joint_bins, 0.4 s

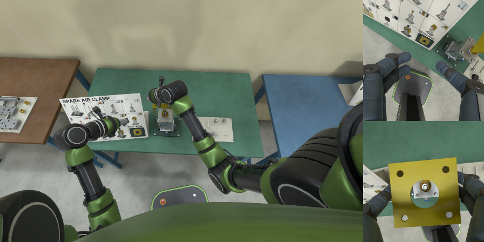R joints -24 8 108 19 -74 120, 568 -7 305, 42 -10 -90, -23 -97 0, 85, tips 0 -50 145, 12 52 146, -12 52 146. L joints 12 -14 136 45 -92 103, 442 203 341, 40 -2 -92, 29 -95 14, 39, tips 0 29 146, 12 -27 146, -12 -28 146. Torso joints 816. Base. Camera 95 -11 1001, 44 -8 -89, -19 -98 0

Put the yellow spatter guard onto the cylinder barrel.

128 122 107 132 153 118 143 128 128 128 128 128 128 128 128 128 128 128 128 128 128 128 81 128 128 128 128 128 128 128 128 128 128 128 128 128
